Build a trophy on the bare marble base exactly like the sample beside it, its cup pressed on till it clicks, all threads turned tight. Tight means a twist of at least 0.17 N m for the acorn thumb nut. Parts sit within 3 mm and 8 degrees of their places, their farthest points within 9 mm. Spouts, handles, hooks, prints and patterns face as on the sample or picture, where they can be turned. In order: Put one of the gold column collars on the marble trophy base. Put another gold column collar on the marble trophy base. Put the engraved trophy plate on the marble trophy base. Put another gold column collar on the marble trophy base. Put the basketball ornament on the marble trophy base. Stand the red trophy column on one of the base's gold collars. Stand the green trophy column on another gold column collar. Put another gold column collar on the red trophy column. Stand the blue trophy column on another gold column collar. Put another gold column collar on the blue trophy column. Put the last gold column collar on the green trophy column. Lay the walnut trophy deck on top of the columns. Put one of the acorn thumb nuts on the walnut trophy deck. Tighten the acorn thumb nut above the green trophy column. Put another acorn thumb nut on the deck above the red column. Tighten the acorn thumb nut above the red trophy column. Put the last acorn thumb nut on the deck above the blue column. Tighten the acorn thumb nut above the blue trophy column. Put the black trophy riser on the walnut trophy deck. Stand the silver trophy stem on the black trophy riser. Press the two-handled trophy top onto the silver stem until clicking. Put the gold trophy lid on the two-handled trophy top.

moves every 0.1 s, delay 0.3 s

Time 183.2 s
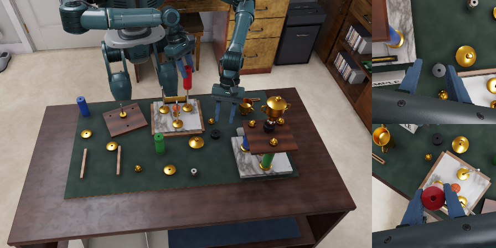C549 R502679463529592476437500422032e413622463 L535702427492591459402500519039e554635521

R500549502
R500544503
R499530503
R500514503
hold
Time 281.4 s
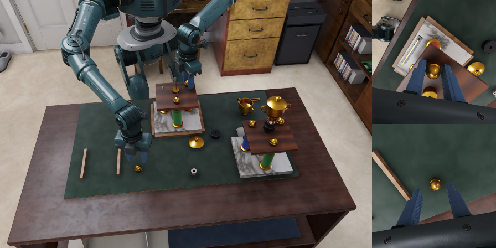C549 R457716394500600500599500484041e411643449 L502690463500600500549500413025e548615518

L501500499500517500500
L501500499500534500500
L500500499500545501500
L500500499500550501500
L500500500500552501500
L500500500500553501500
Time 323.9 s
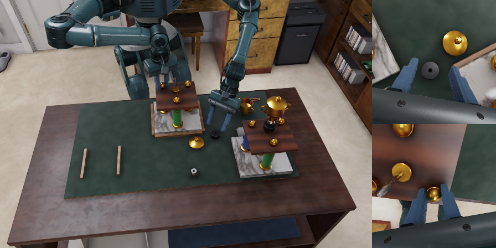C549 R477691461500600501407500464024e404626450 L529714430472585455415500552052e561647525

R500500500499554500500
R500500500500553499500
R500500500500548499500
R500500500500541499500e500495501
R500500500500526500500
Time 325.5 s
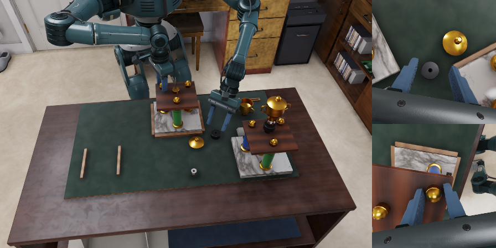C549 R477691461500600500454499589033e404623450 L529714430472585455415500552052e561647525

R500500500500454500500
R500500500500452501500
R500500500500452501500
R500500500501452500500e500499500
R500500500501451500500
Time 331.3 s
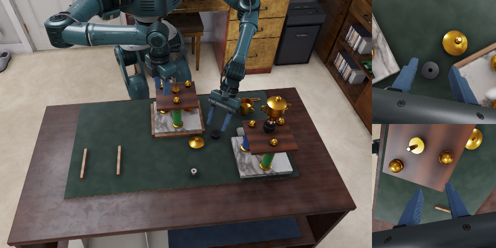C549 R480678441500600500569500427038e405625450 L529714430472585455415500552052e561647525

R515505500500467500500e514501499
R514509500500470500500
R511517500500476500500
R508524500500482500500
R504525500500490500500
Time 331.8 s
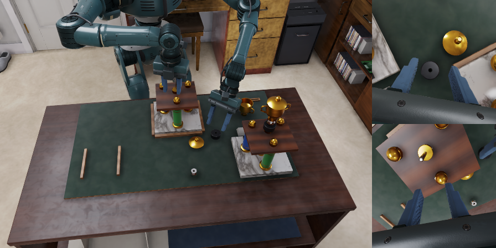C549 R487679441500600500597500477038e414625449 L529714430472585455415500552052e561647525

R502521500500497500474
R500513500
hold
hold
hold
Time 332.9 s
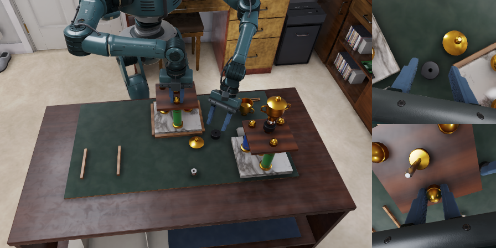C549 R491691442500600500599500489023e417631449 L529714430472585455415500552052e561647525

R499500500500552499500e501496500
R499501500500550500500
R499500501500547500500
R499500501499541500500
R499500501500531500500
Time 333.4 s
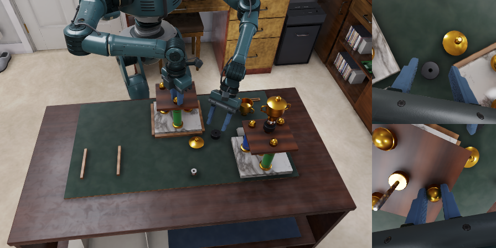C549 R492691441500600500557500418023e417631449 L529714430472585455415500552052e561647525

R500500502500518500500
hold
hold
hold
hold
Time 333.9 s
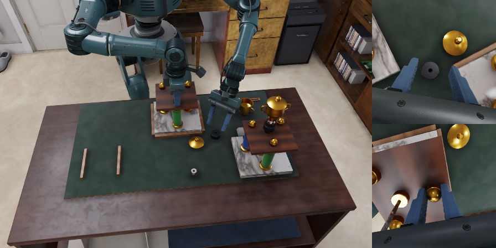C549 R491691441500600500508500400024e418631449 L529714430472585455415500552052e561647525

hold
hold
R500500502500515499500
R500500502500531499500
R500500502499541499500
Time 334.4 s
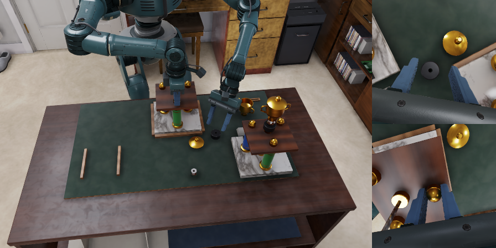C549 R491691441500600500507500400024e418630449 L529714430472585455415500552052e561647525

R501500502499545500500e502497500
R501500502500550500500
R501500502500552499500
R501501502499550499500
R501500502499547499500e502497500
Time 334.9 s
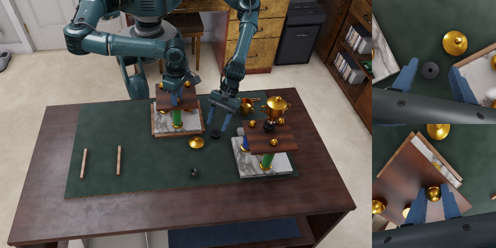C549 R491691441500600500448500415024e418630449 L529714430472585455415500552052e561646525

R501500501500540500500
R501500501500532500500
R501500500499518500500
hold
R501500500500502500500
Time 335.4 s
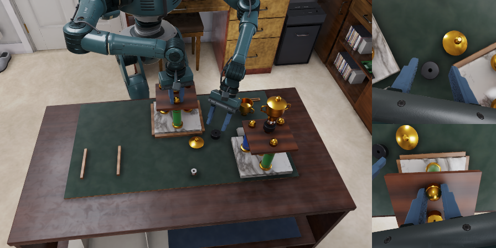C549 R491691441500600500404500473024e418629449 L529714430472585455415500552052e561646525

hold
hold
hold
R501500500500515500500
R501500500500530500500
R501500501499539500500
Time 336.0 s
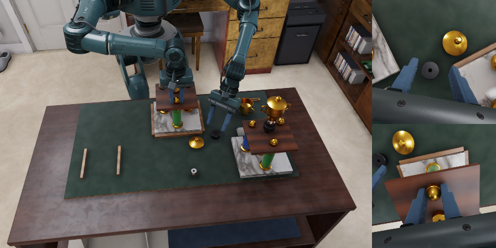C549 R491691441500600500401500488024e418629449 L529714430472585455415500552052e561646525

R501500501499543500500e500495501
R500500500500547499500
R500500499500549499500
R499500499500549500500
R499500500499546500500
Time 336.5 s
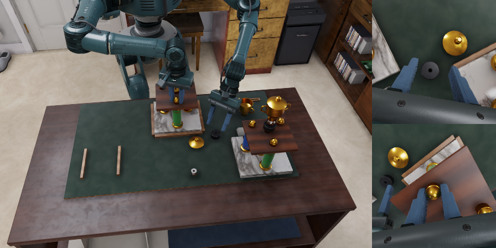C549 R491691442500600500408500538024e418628449 L529714430472585455415500552052e561647525

R499500501499537500500
R499500501500528500500
R499500501500516500500
R499500501500507500500
hold
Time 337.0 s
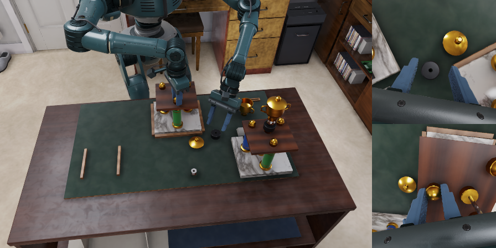C549 R492691441500600500464500593024e418628449 L529714430472585455415500552052e561647525

hold
R500500501500502500510
R500498500500501500509 L500501500
R500489500 L501506500
R500478500 L501513500
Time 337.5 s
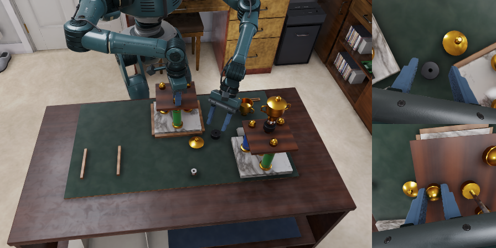C549 R491691441500600500477500597024e418628449 L529714430472585455415500552052e561647525

R501471496500495501500 L501520500
R502471488499489504500 L501525500
R504485478498481507500 L501522500
R505500470497473509500 L500515500500500500476
R506515465495468510500 L500507500
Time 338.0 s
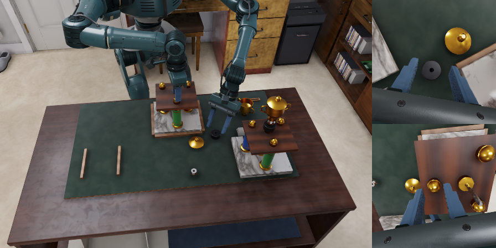C549 R491683441499600500475500597033e418624449 L529719430472585455415500552052e560650525

R507524462493465509508
R508529461492465508500
R509531460491465508500e520512502 L500500500
R510531460490465506500e514511502
R511531460489465505500
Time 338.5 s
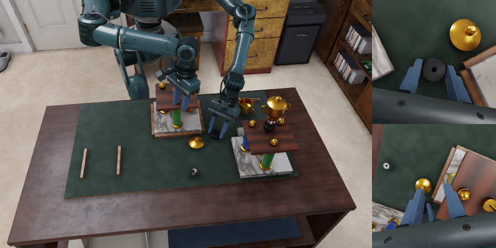C549 R495684425488599488431500572036e430625451 L529726430472585455415500552038e558655524

R512532461489465503500
R513531462489465502500
R513530463489465500500
R513528466489467499500
R509521474492475498500
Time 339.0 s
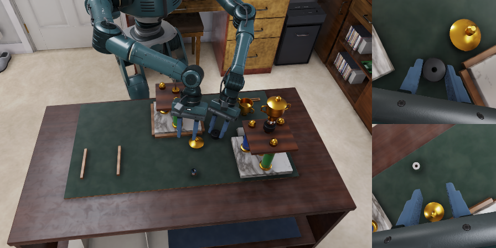C549 R501701403494593463401500516041e438633452 L529726430472585455415500552037e558654524

R507515483494484498500
R504507491497492498500
R502502497499497499500
hold
hold
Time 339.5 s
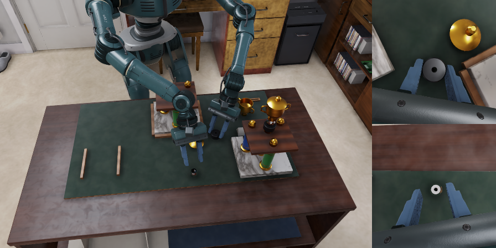C549 R507714388517585451406500467041e438643452 L529726430472585455415500552037e558654524

L500489500
L500476500
L499458500
L496447501
L491440504
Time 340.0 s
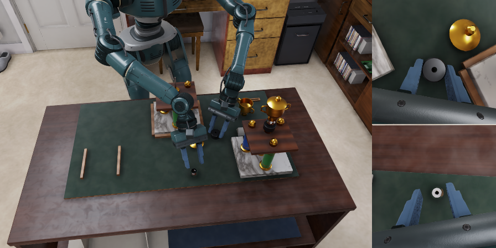C549 R507714387519585450407500464041e437643452 L529725430472585455415499552037e558654524

L483441507
L473445511
L465451514
L458457517
L453463519
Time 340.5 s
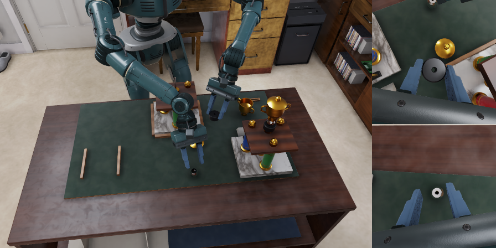C549 R507714387519585450406500465041e437643452 L525697432472585454415500552037e564637526

L451470520e486470495
L453474519
L464480515
L477488510
R500501500 L489494504
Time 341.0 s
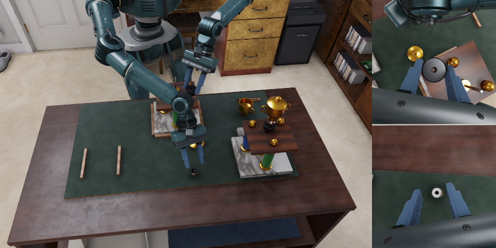C549 R507714387519585450406500465041e437643452 L502675440472585455415500552037e561620525

L496498501
hold
hold
L500501507
L500501515
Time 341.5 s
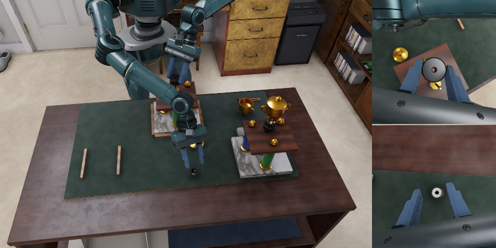C549 R507714387519585450406500465041e438643452 L490668445472585455415500552037e556614524

L500502521
L500503521
L500505514
L500507506
L500507501
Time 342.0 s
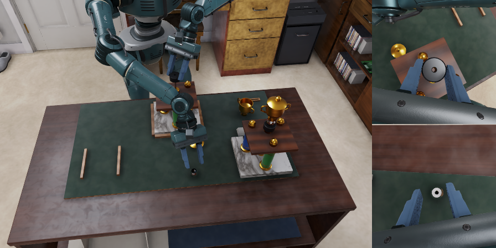C549 R507714387519585450406500465041e437643452 L490669450472584455415500553037e559612526

L501506499
L500504500
hold
hold
hold
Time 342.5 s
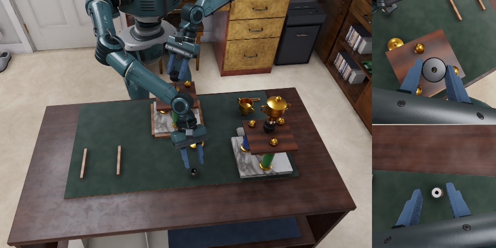C549 R507714387519585450406500465041e437643452 L490672454472585455415500553037e561613527

R500506499 L500507500
R500513499 L500515500
R500521499 L500524500
R500525498 L500528500
R501522500 L500523500
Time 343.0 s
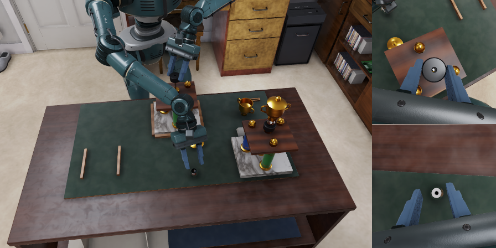C549 R507716387519585450406500465041e438644452 L490675454472585455415500553037e561613527

R501515500 L500516500
R500507500 L500507500
L500503501
hold
R500500499500500500476
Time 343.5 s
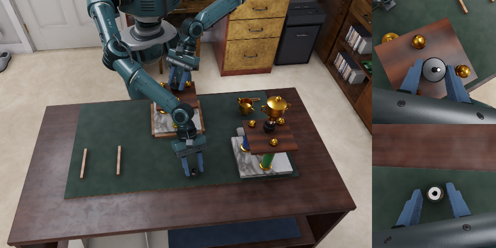C549 R507726386519585450406500465041e442651455 L490685453472584454415500553037e560619525

hold
hold
hold
R500500500
hold
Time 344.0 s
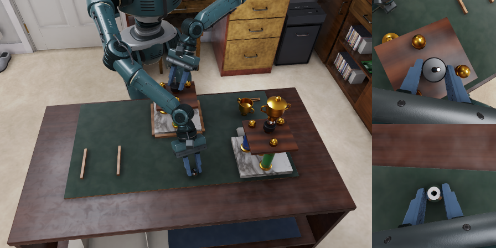C549 R507726386519585450406500465025e442651455 L490685453472584454415500552037e561619525

hold
R500500500500500500490
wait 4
L500502501501500499510
R500499500 L501500500
R499493500 L501493500e499493501
R499486503 L502485502e501489504
R498479513 L506482511e509487511
R495473524 L514482519501500500524
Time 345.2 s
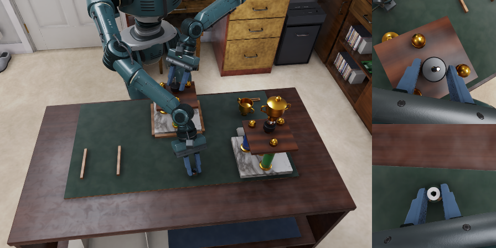C549 R507726386519585450406500465024e442651455 L490686454472585455415500553047e560619525

R492465535 L525488519502497499500
R491461544 L535497515505493497500
R490459547 L547508508509488495500
R490459548e475468499 L556516502511484495500
R491459548 L560520497513482495500
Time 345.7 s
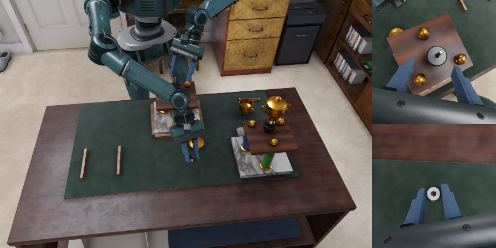C549 R505714396519584450407500464024e431640450 L496677460474586455414500551066e566613532

R491459548 L559522496514482495500
R491459547 L557522495514483495500e502508499
R491459547 L556522495514483496500e499508496
R491460547501501500500 L554522495513483498500
R491462545e494477506 L551523495512484498500
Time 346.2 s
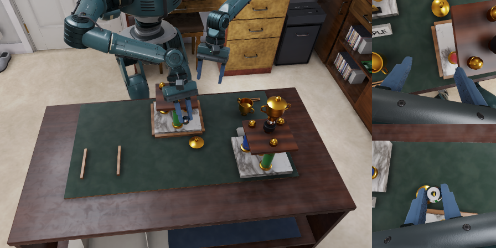C549 R499691422519584450407500464024e417624449 L525686462492595470403499525071e572615538

R494472533e499479506 L544524495511486499500
R496481522e500486504 L538524496510488499500
R498491511 L526522497507492500500
L514518498503495500500
L506510499
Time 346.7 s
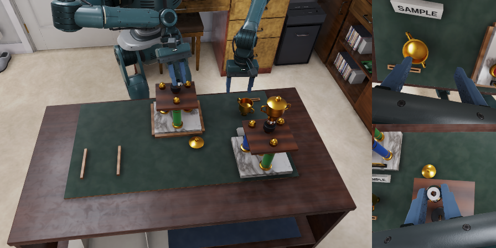C549 R494671445519585450406500465024e413611452 L553698460500600493400499494071e571622534

R501500500
L500500500
hold
R500500502
R496502510
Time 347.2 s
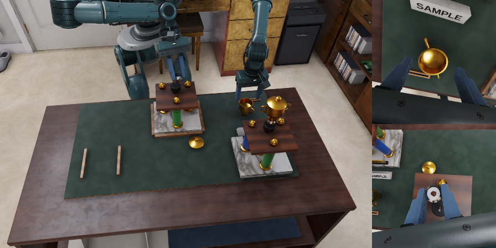C549 R493669447519585451406500465024e413610452 L561706460500600500401500486071e569628531

R493503518
R493505517
R495508512
R498510506
R500508502
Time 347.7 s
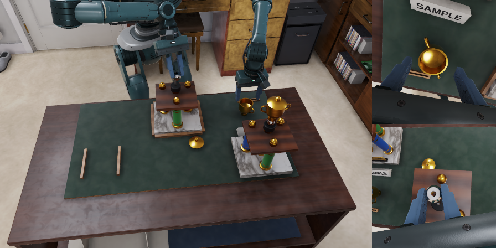C549 R492669451519585451407500465024e413610452 L561706460500600500401500486071e569628531

R500505500
hold
R500500500
hold
R500501500 L500501500
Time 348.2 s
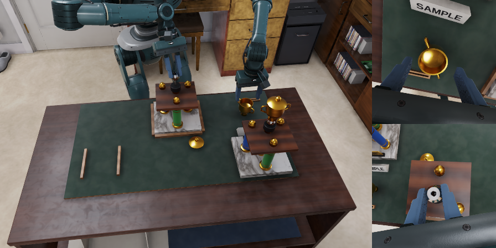C549 R490673454519585450406500465024e413612452 L561706460500600499401500486071e569628531

R500509500 L500506501
R500517500 L500514503501499500500
R500519500 L500522503
R500516500e504505499 L500526502
R500509500 L500522501
L501516501
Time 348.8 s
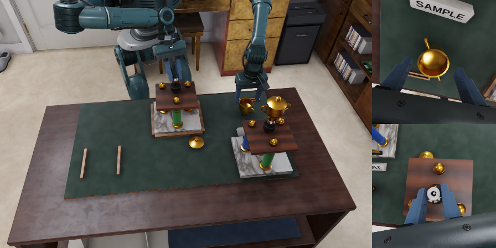C549 R490678454518585451406500465024e414614451 L561710461500600500401500485071e569630531

L501509499
L500503499
hold
L500499500500500500476
hold
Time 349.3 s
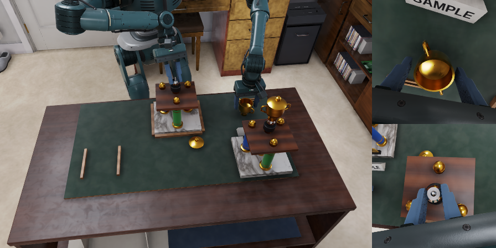C549 R490680454519584450406500465024e415614451 L561718461500600500401500485071e568636530

hold
hold
hold
hold
R500502500501500501511 L501501500500500500490
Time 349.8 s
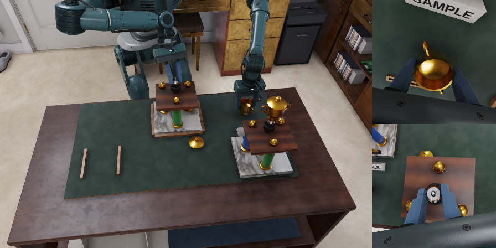C549 R490680454519584450406500465024e415615451 L561718461500600500401500485056e568635530

R500500500
R501493499
R501488499500498500500 L500499500
R503490495500493500500 L500491500
R506496490500486500500 L500479499
R511501483500477500500 L500465499
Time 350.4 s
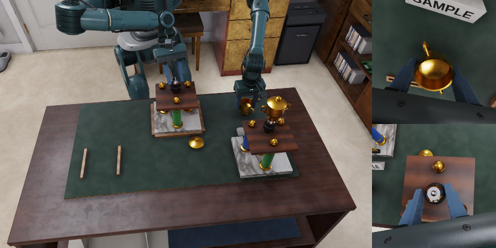C549 R490679454518585450406500465035e415614451 L561718461500600500401500485056e568635530

R514505479500469500500 L497457500500499500500
R515508477500466501500e477512500 L487460500500495500500
R514510477500465501495e483509501 L474467500500490500500
R514510477501464501500 L462471499500486500500
R513509478501465500500 L455472499501484500500
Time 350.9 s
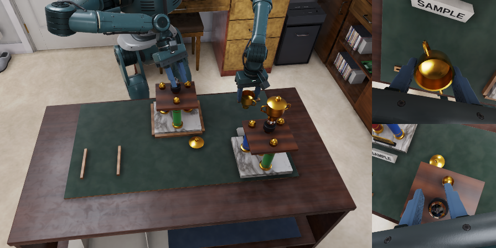C549 R495678448534585459423500436035e406616451 L561704461500600500401500484056e570628532

R513509478500466500500 L452472500501483500500e482477491
R512509479499467500500 L454473500500483500500e481477491
R512512481499466500500 L454472499500482500500
R512517480500466500500 L450471499500481501500
R510525481500468500500 L449470499500481501500
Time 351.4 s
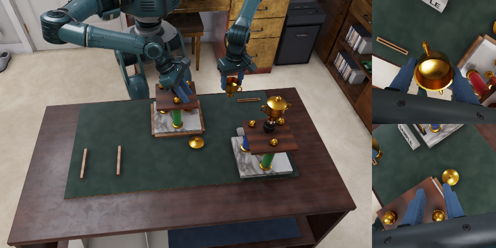C549 R503683436551585489477501403030e402623450 L540688460500600500408500460056e564616529

R509533483500471500500 L449470500500481500500
R506539488500478500500 L449470499500481500500
R504540492499486500500 L450470499500481500500
R502535495499493500500 L450470500500482500500
R500527498499497500500 L453472500500483500500
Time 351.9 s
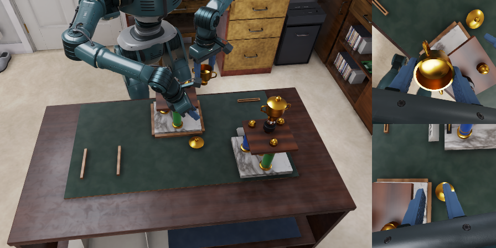C549 R509692426550585517530501405030e417637449 L517674459500600500425500434056e551605523

R500517499 L460480500500485500500
R500507499 L471490499500489500500
L483502499500493501500
L493512500
L499512500
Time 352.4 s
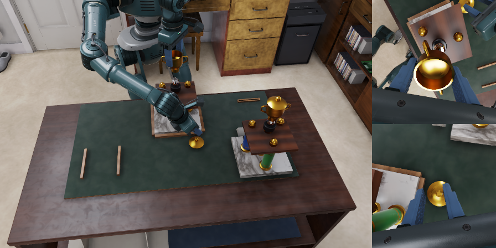C549 R510710423546585526548500412030e425647450 L490658458500600500451500413056e532598519

L500506500
hold
hold
L508500496
L516501492
